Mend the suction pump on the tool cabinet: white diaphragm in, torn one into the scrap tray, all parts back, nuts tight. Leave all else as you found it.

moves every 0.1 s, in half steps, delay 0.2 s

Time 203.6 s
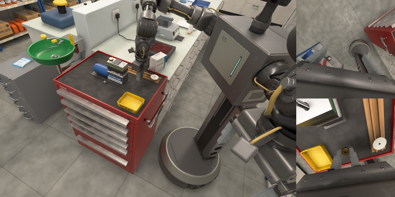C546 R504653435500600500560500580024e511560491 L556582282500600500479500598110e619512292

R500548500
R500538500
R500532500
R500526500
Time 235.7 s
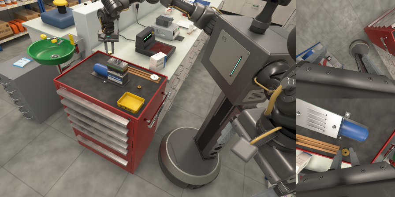C546 R455640474500600500400500496023e513557496 L556582282500600500479500598110e619512292

R493582529500536500500
R495566518500528500500
R498548508501520502500
R499536503501516502500
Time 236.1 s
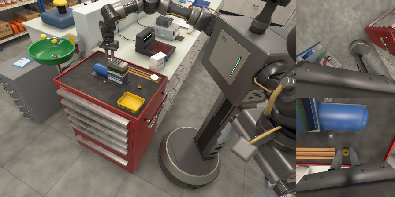C546 R453658482501600500403501524023e510571499 L556582282500600500479500598110e619512292

R500530500500512500500
R500526500500508500500
R501526502
R500522500500502500510
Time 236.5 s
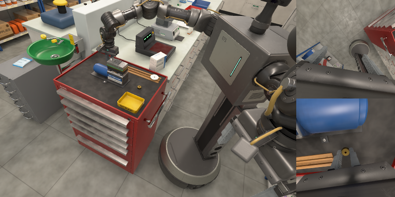C546 R453665483500600500406500534023e510576498 L556582282500600500479500598110e619512292

R500512500
R500504500
hold
hold
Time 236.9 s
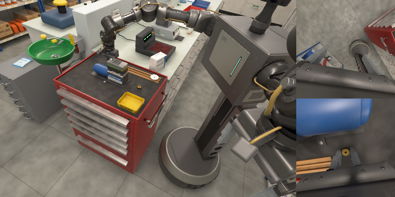C546 R453669483500600500407500536033e509578498 L556582282500600500479500598110e619512292

hold
R500480500
R500458500498504501500
R500430500498528501500
R503412501500556500540
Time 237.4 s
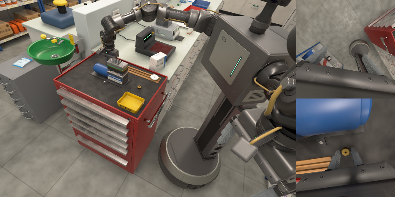C546 R453667483500600500407500536033e510575499 L556582282500600500479500598110e619512292

R502398496500572500540
R504396492500576500538e508438490
R510400479501578497500e514430485
R518406463501578497500e517424479
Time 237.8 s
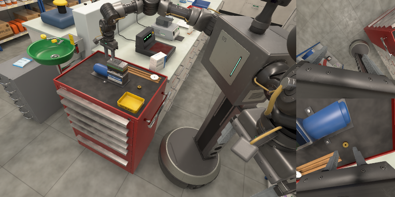C546 R453651483499600500423500564052e511568500 L556582282500600500479500598110e619512292

R529420443500576500500e516430481
R535430432500578500500e518438480
R538438425500578500500e518442473
R538442422499578498500e518444466
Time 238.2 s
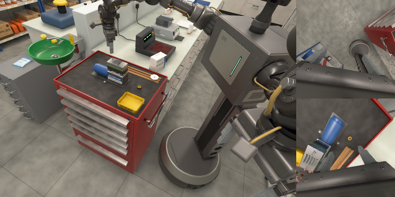C546 R457630474499600500475500597076e515550496 L556582282500600500479500598110e619512292

R540458421499576498500e514456468
R540480421500568500500e510472469
R534514433500546500500e498498477
R526548450499524498500e486524487
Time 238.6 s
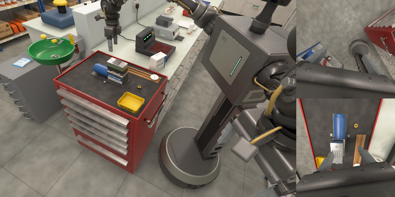C546 R464620460500600500523500597076e518542492 L556582282500600500479500598110e619512292

R514572471499508498500
R505580487
R502570496
R502556499
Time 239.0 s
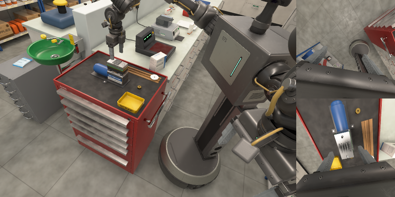C546 R470630449500600500544500590076e515547489 L556582282500600500479500598110e619512292

R502544499
R501536502500500500460
R498520501500500500460
R500506500500500500460
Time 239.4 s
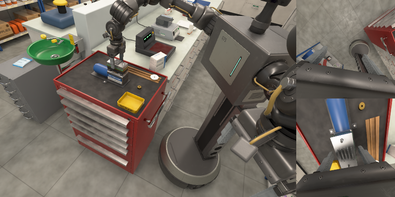C546 R470641448500600500544500590076e513554489 L556582282500600500479500598110e619512292

R500500500
R501498502500500500460
R500498500500500500490
R500498500500500500490
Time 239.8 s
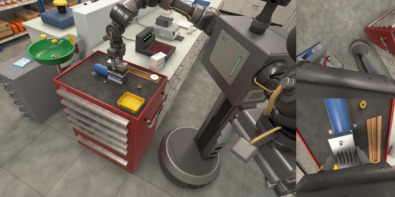C546 R470643448500600500544500590058e513554489 L556582282500600500479500598110e619512292

R500498500500500500490
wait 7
R502496499
hold
hold
hold
R501488502
R501478502
R500468500
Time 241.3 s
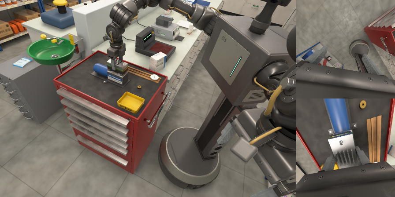C546 R470643448501600500544499590058e513554489 L556582282500600500479500598110e619512292

R502460499
R502454499
R503452501
R502450503
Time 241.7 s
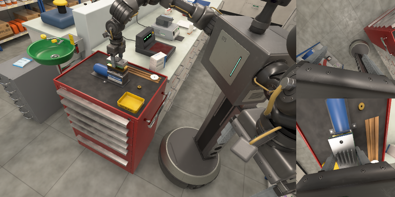C546 R470636448500600500544500590058e514550489 L556582282500600500479500598110e619512292

R503450508
R508468521e514474520
R513490537500498500500e511486541
R522516556e509502562
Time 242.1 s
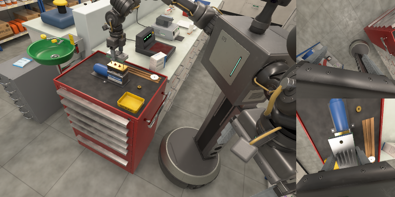C546 R471627449500600500544500590058e517544490 L556582282500600500479500598110e619512292

R525532568e510512574
R527540574e510518578
R529538573500498500500e514518576
R530544574e516524576
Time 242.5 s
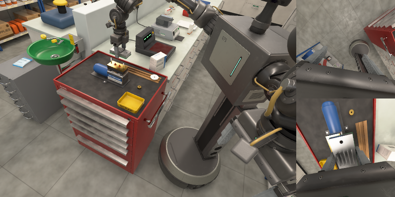C546 R475631461500600500543500590058e518546504 L556582282500600500479500598110e619512292

R527552571500498500500e516530572
R525570561e508540558
R519584548500498500500
R511588526e492564527
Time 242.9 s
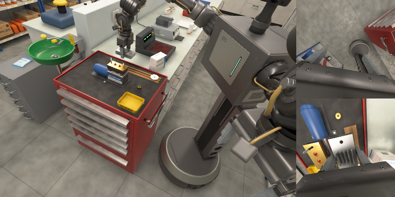C546 R481641476500600500542500591058e521552519 L556582282500600500479500598110e619512292

R504578509e487562509
R500562500
R501544497
R502530499500498500500
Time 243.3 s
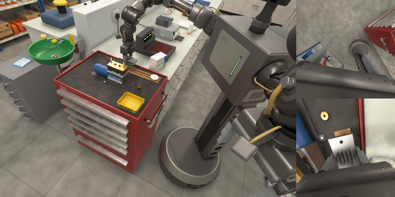C546 R483657481500600500542500591058e520562522 L556582282500600500479500598110e619512292

R502524499
R501522502
R500520500500500500518
R500512500
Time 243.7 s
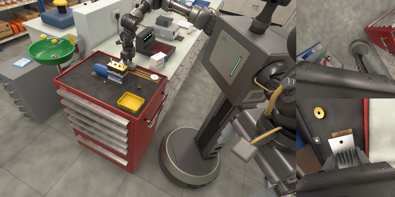C546 R483666481501600500541500591058e518567521 L556582282500600500479500598110e619512292

hold
hold
hold
hold
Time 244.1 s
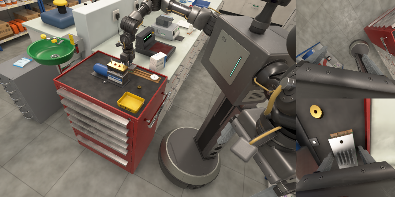C546 R482669481501600500541500591076e518569521 L556582282500600500479500598110e619512292

hold
hold
R500500500
R500502500
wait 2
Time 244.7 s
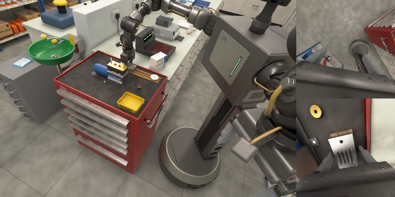C546 R483669481501600500541500591076e518569521 L556582282500600500479500598110e619512292

hold
R500480500
R502460499
R501440497
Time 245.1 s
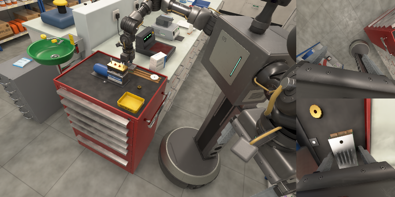C546 R482669481501600500541500591076e518569521 L556582282500600500479500598110e619512292

R501432497
R496418488500502500500
R490406475500502500495e506444481
R484404460e502440464
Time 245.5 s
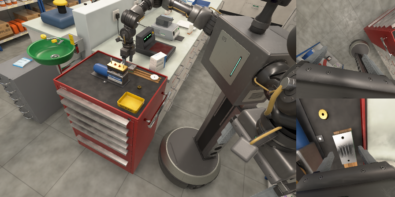C546 R483656480500600500541500591076e520561522 L556582282500600500479500598110e619512292

R480410446e497442446
R476420434500502500500
R472430425e490452419
R471440423e493452410
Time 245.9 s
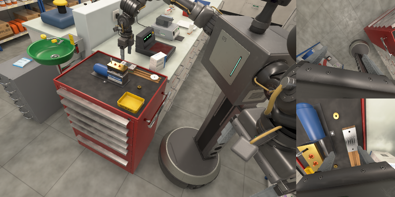C546 R480639473500600500542500591071e520552516 L556582282500600500479500598110e619512292

R470448426500502500500
R475462432
R479478442
R485514461
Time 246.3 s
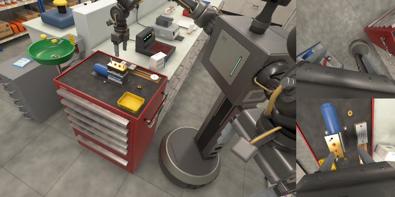C546 R473624455500600500543500590071e518542494 L556582282500600500479500598110e619512292

R491548480
R497576495500502500500
R498586501
R501580502
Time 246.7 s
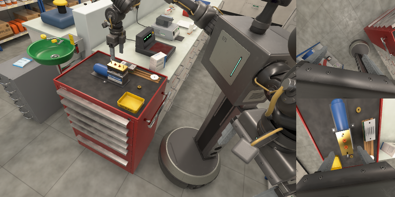C546 R470627448500600500543500590071e516545489 L557582282500600500479500598110e619512292

R500562500
R500546500
R500536500
R500520500
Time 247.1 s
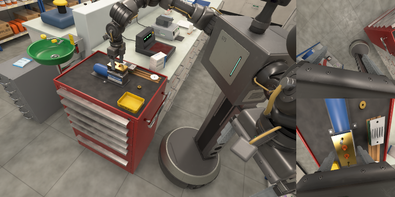C546 R470644448501600500544500590071e512556489 L556582282500600500479500598110e619512292

R501508502
hold
hold
hold
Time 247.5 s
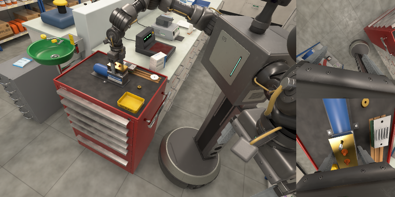C546 R470648448500600500544500590071e512558490 L556582282500600500479500598110e619512292

hold
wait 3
R500498500500500500460
R500498500500500500460
R500500500500500500460
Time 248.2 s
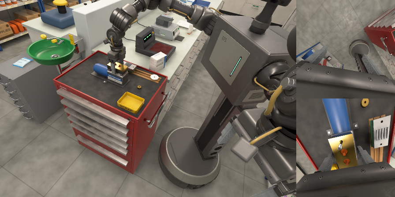C546 R470648448500600500544500590071e512558490 L556582282500600500479500598110e619512292

R500500500500500500460
R500500500500500500490
R500500500500500500490
R500500500500500500490
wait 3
R500492500
R500480500
R502466499
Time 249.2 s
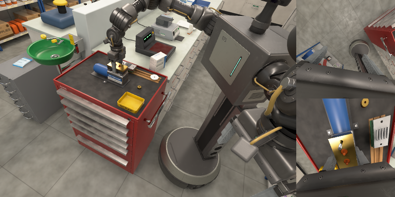C546 R470648448500600500544500590054e512558490 L556582282500600500479500598110e619512292

R502456499
R502452499
R500446500
R500450500
